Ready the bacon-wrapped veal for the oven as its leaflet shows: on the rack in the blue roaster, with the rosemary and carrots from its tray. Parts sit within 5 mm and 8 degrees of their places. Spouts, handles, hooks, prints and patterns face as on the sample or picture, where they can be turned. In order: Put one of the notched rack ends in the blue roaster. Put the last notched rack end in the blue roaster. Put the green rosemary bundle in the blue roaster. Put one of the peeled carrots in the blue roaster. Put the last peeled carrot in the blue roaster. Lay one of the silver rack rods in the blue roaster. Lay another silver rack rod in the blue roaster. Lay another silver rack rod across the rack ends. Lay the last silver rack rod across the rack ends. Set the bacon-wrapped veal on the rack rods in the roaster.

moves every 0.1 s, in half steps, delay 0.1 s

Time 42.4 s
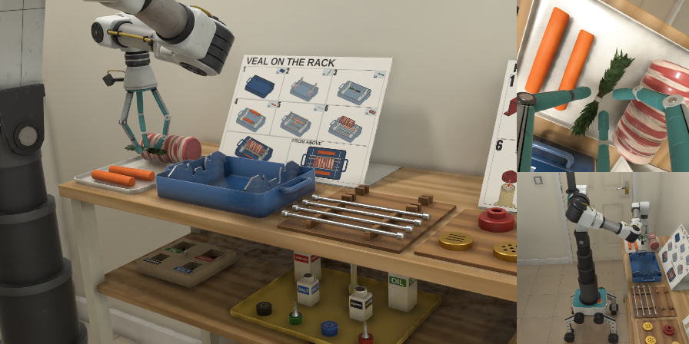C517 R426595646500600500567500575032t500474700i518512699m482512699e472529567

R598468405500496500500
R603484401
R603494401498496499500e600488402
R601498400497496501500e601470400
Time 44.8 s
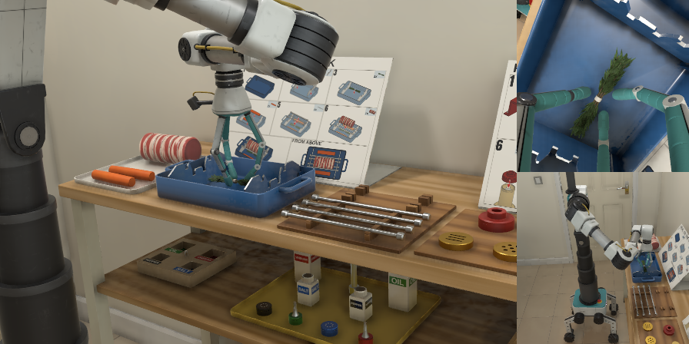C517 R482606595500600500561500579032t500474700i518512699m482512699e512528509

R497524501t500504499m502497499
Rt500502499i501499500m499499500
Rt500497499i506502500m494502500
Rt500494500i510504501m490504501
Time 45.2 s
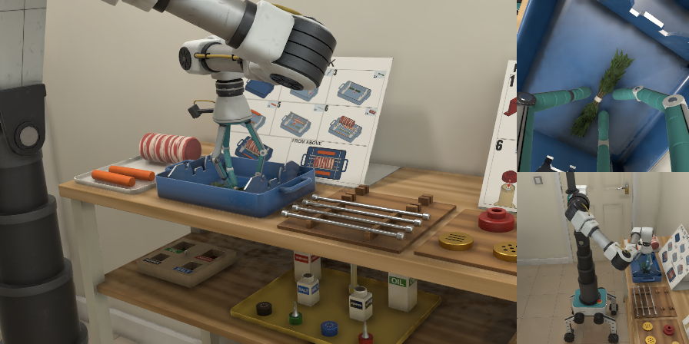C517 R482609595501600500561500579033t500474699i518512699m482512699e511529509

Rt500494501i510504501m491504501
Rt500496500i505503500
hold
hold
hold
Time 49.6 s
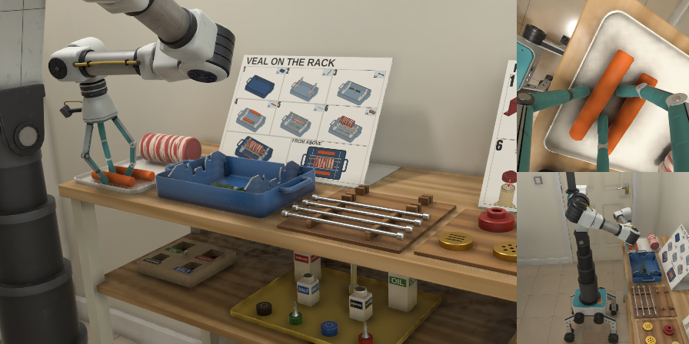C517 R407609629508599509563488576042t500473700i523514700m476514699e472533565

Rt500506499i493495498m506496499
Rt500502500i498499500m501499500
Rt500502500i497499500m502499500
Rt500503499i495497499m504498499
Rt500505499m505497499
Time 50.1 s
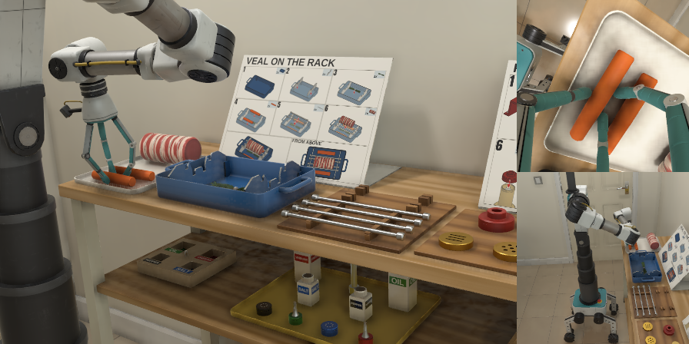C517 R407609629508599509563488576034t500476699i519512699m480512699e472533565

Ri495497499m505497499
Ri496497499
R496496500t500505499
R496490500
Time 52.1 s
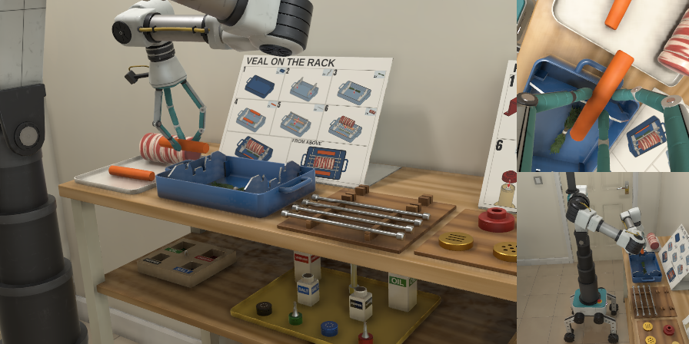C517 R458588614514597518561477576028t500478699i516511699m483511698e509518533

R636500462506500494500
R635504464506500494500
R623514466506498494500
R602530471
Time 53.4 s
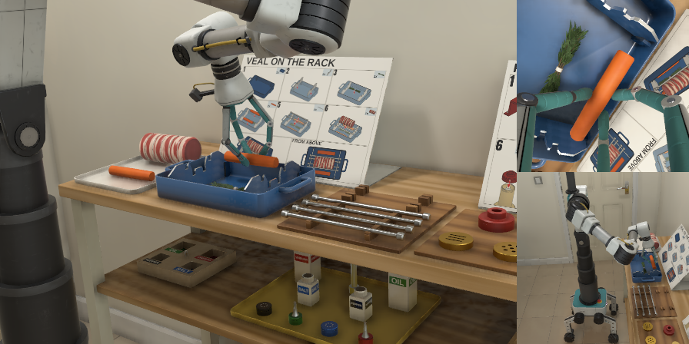C517 R490596606519596523559471575028t500478699i516511699m483511698e518516509

hold
R499512502
R500528504502500501500e497506496
R502548508
R506556510
R505554507
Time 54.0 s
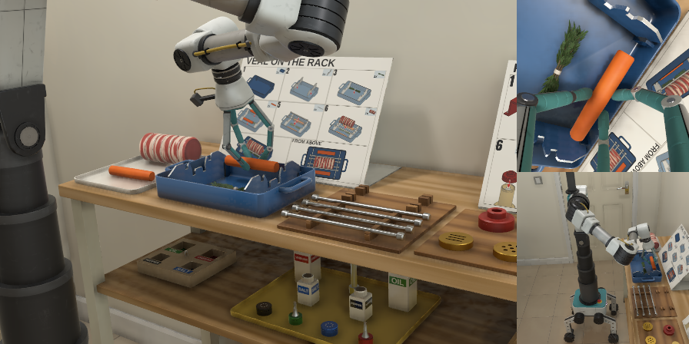C517 R491600606518596523559470575028t500478699i516511699m483511698e517517509

R502544505500500500500
R499526502t500502500i499498500m501498500
R497512501t500499500i504500500m497500500
Rt500497500i506502501m495502501
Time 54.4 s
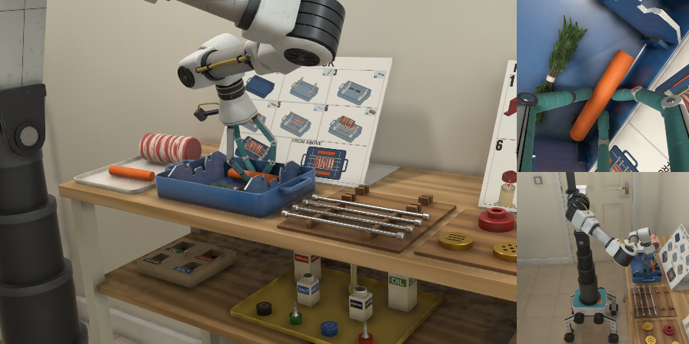C517 R491608607518596523559471575028t500477699i516511699m483511699e516520510

Rt500497500i506502501m494502501
hold
Rm499500500
hold
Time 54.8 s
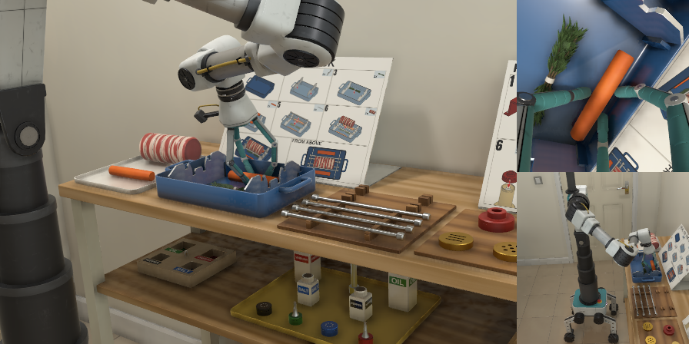C517 R491608608518596523559471575038t500475699i522513700m478513699e516521510

hold
R494480494
R490458490t500497501i502501500m498501500
R481424485500496500500
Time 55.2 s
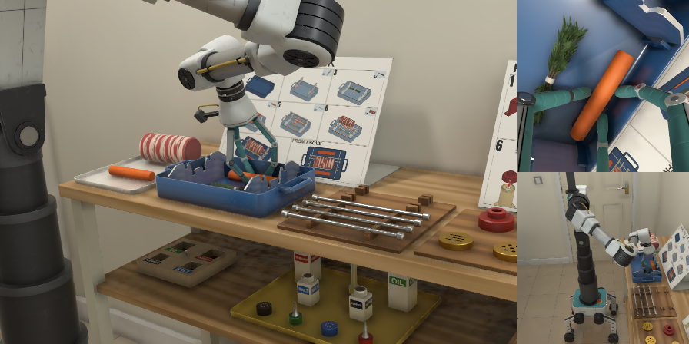C517 R491608607518596523559471575039t500474699i522513700m478513699e516521509

R468400483496488498500t500499500e521452495
R449398493489462494500e518442521
R430414508481434490500e512440554
R417442524474412489500e501446578
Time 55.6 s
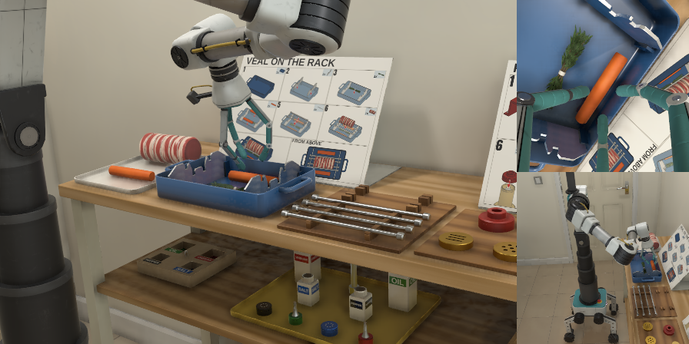C517 R488595605517596523554471579043t500472700i524514700m476514699e518515509

R414464533473402488500e493452589
R414480538473398490500
R415488541475396491500
R416492541477394492500
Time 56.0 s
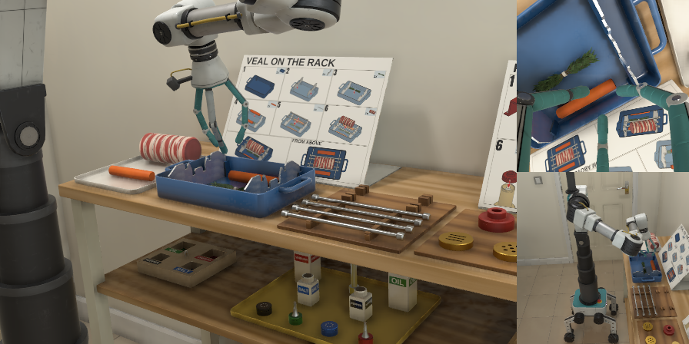C517 R475588609513598518507481598043t500472700i524514700m476514699e517507523

R416494543479394493500
R416496543480394496500
R416496543480394496500e462466588
R416498541480394499500e459464585
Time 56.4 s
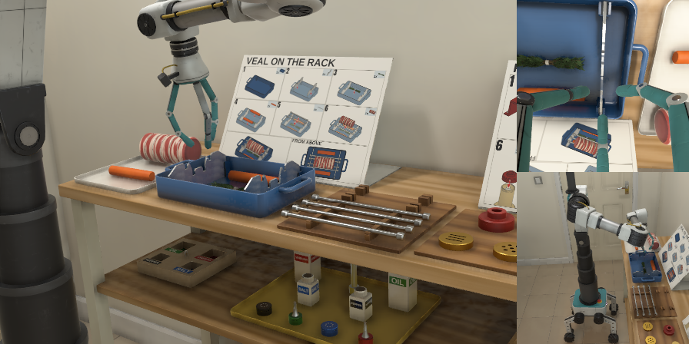C517 R461587616509599512452494587043t500472700i524514700m476514699e513502537

R416496541482392499500e453470584
R416496543485392503500e453474575
R416496541486392504500
R416496543487392507500
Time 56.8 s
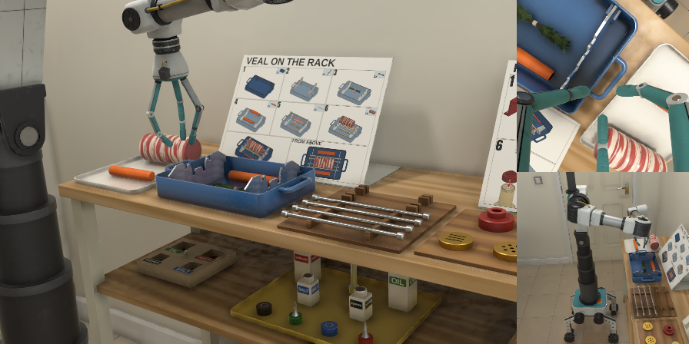C517 R447587623503600504408501540043t500472700i524514700m476514699e503496554

R416498543487392507500
R416502543489392508500
R416506543490392510500
R415514541493392512500
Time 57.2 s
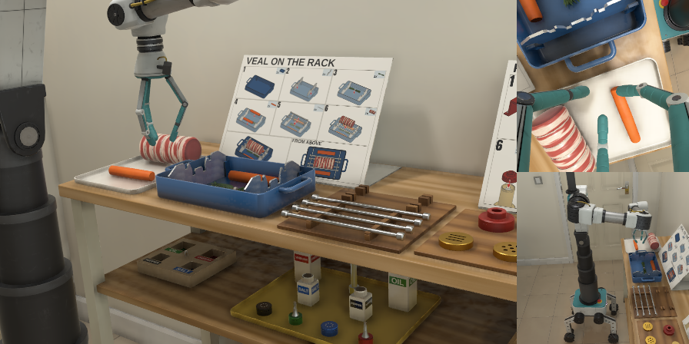C517 R433587629499600498402499482043t500472700i524514700m476514699e493496565

R414526538494394515500
R419548532495404513500
R429564526498418512500e434538539
R451566515498444508500
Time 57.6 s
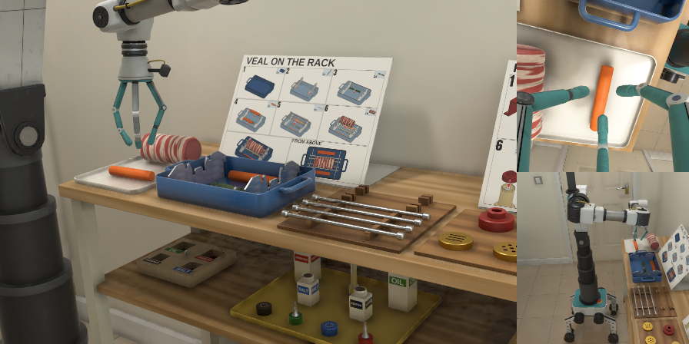C517 R422591634495600493422491437043t500472700i524514700m476514699e484498572

R469556506500468504500
R486534501501486503500
R494518499
hold
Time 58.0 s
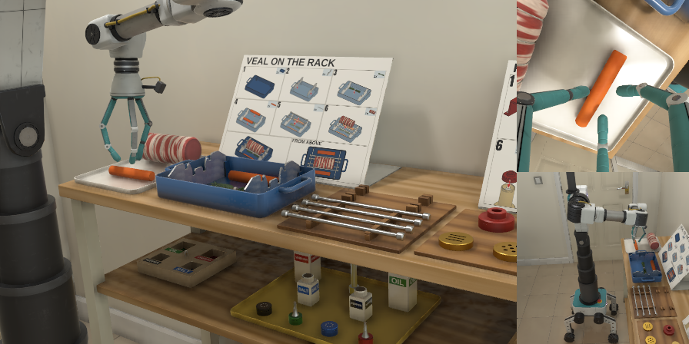C517 R415600636493599490441488421043t500472700i524514700m476514699e478504575

hold
hold
R496516498
R495530497500498500500
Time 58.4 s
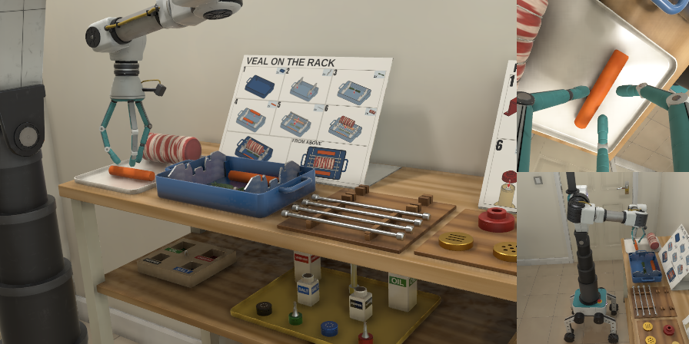C517 R415601636493599490441488420043t500472700i524514700m476514699e477504575

R494542494
R494540494
R496530495
hold
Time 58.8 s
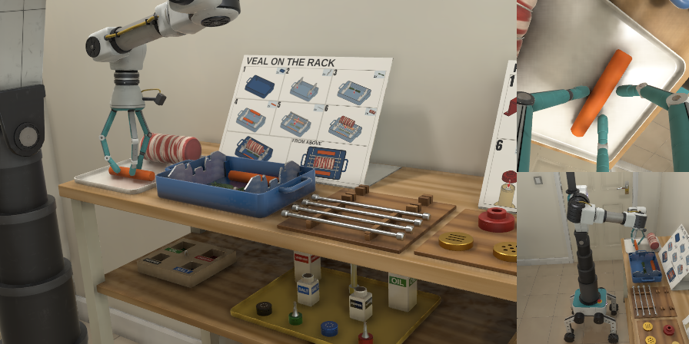C517 R415607635493599490442488420043t500472700i524514700m476514699e476507575

hold
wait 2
Rt500503500i497498500m502499500
Rt500503499i495498499m504498499
Rt500505499i493496498m507496499
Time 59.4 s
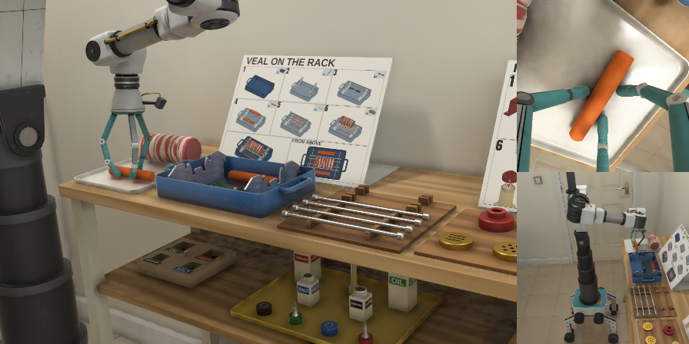C517 R415609635493599490442488420040t500474700i523513700m477513699e476509575

Rt500501500i498499500m501500500
Rt500504499i496497499m504498499
Ri496497499
Rt500505499i495497499m504497499
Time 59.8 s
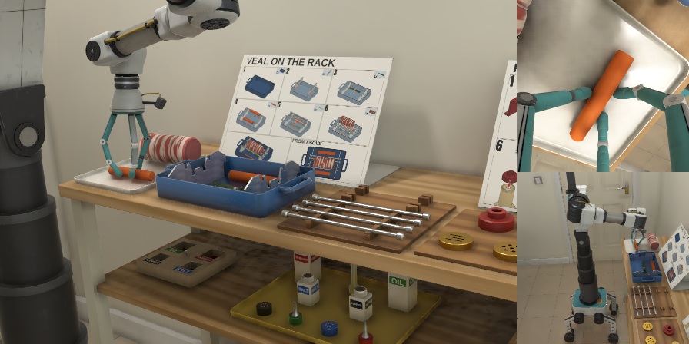C517 R415609635493599490442488420032t500476699i519511699m481512699e476509575

hold
R497496501
R497490501
R499482502
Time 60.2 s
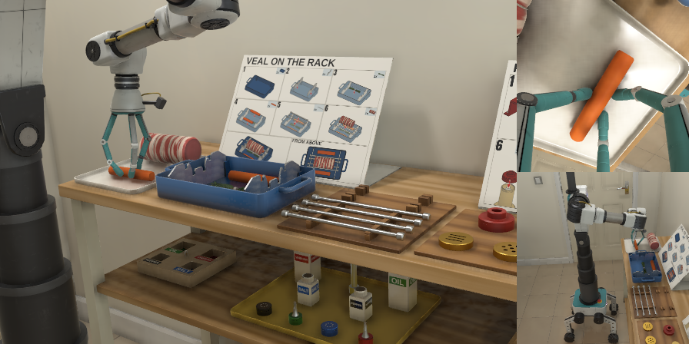C517 R415609635493599490442488420029t500477699i516511699m482511698e476509575

R499468502
R504454502
R510430498
R521410491e533448493
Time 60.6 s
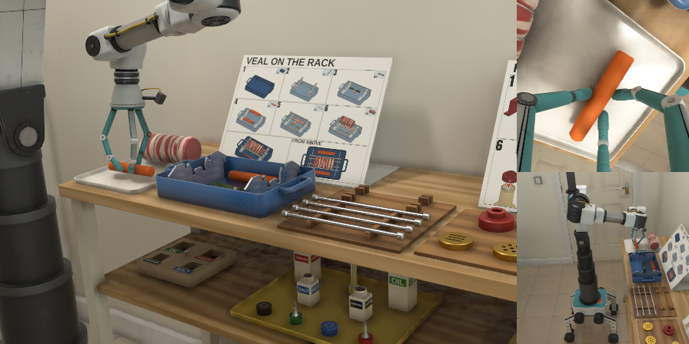C517 R415605635493599490442488420029t500477699i516511699m483511698e477507575

R544406469496502503500e560442473
R570418442494502503500e583446451
R589442418493502505500e600462429
R599466404493502505500e603478414
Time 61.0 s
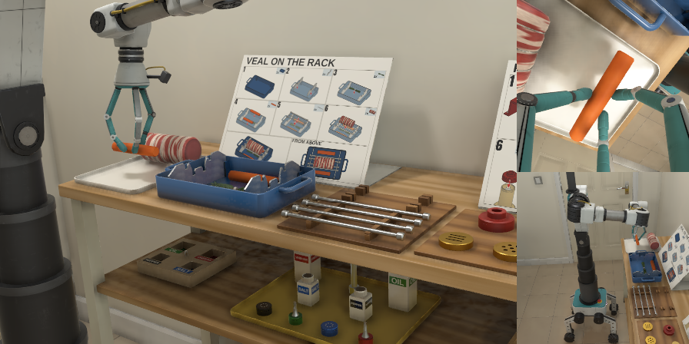C517 R421592632492599489441487420029t500477699i516511699m483511698e485499571

R601482396492502507500e602482403
R603492392490502506500
R603496392490502506500
R602498391491502504500
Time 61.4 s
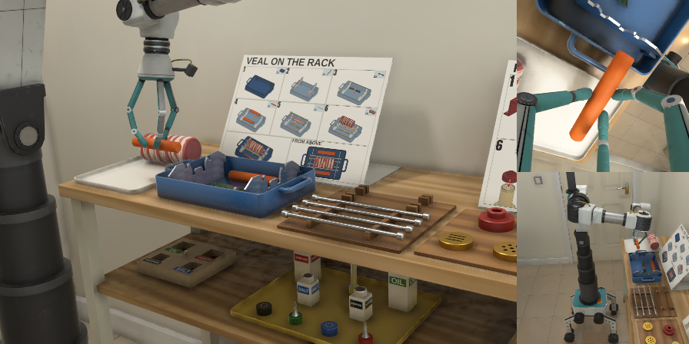C517 R437588616488598486441482421029t500477699i516511699m483511698e501495557

R601498393491502504500
R601498393491500504500
R600502395490500506500e558486384
R597508400493502505500
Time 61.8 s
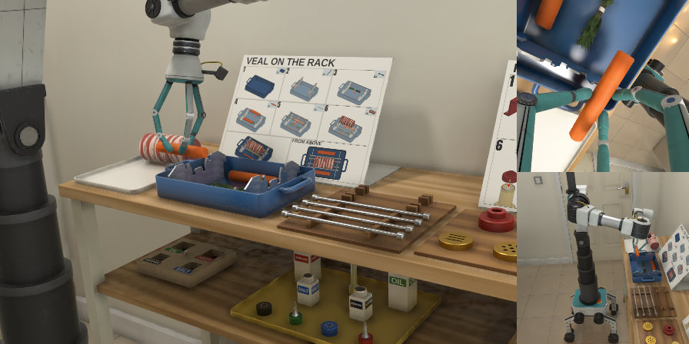C517 R453588599486597482441477423029t500477699i516511699m483511698e514494539

R583522413493502505500
R566536429494502503500
R542542452
R523540474
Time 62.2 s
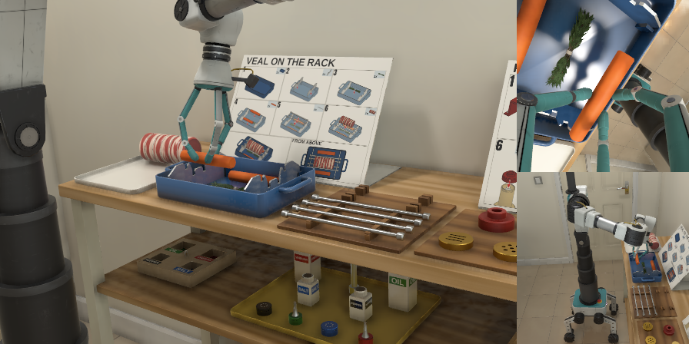C517 R467591584482596478441472424029t500477699i516511699m483511698e520493522

R507526490
hold
R498504499
hold
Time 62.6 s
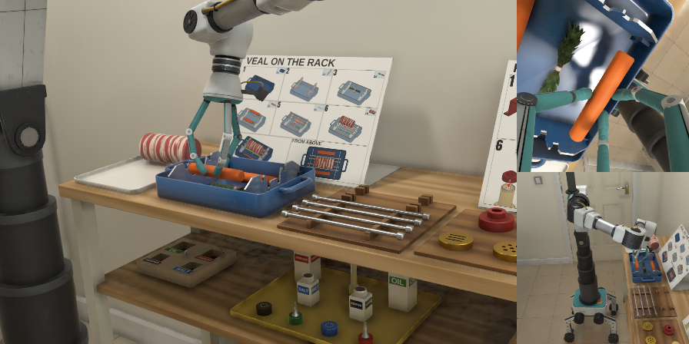C517 R470596581482596477441471425029t500477699i516511699m483511698e521496519

hold
hold
R495512497
R493528496
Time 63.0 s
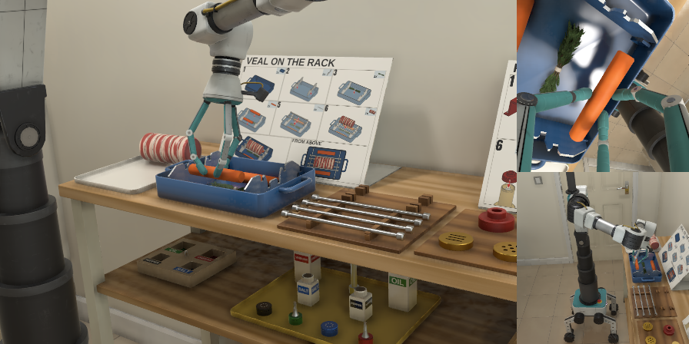C517 R471596581482596477441471425029t500477699i516511699m483511698e521496519

R490548493500498500500
R490558490
R491554491e493526505
R492542494t500503499
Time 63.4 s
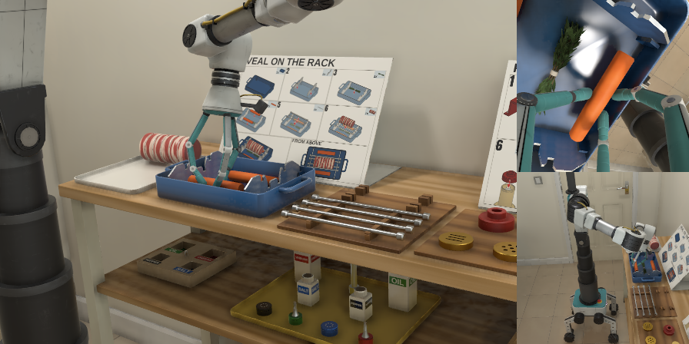C517 R470604579482596477442470424029t500477699i516511699m483511698e520500520

R496526498t500501500i499499500m501499500
Rt500499500i501500500m499500500
Rt500499500i501501500m499501500
Rt500498500i502501500m498501500
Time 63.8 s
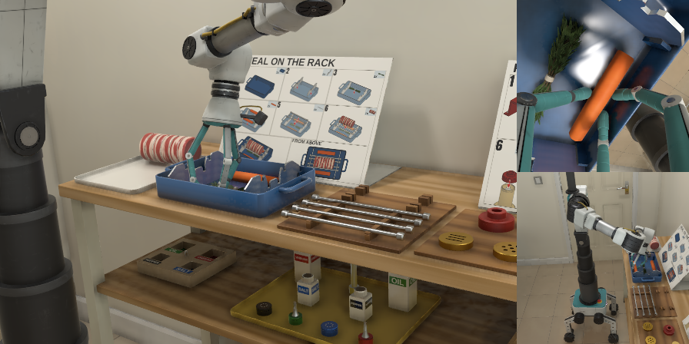C517 R469608579482596477442471424030t500476699i517511699m482511699e519502520

Rt500499500
hold
hold
hold
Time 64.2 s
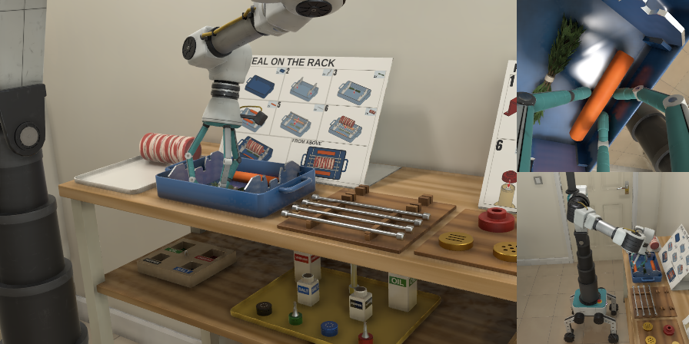C517 R469608579482596477442471424033t500475699i518512699m481512699e519502520

R501480503
R504460509t500502501i500498501m500499501
R512428516t500504501m502498501
R522406519499500497500t500501500i500499500m499500501
R548400503502500496500t500505498i493496498m506496498
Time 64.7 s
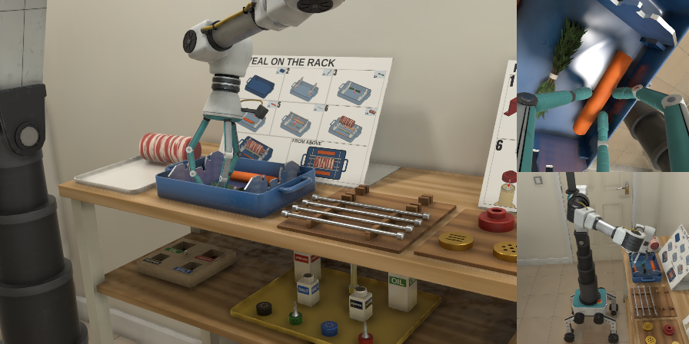C517 R470604580482596477442471424031t500477700i518511700m481511699e520500520

R575408483506500494500t500502500i499500500m501499500
R599434455508500493500e524450404
R614458439511500492500i503502501e520464386
R620480428511500492500m499501500e515470374
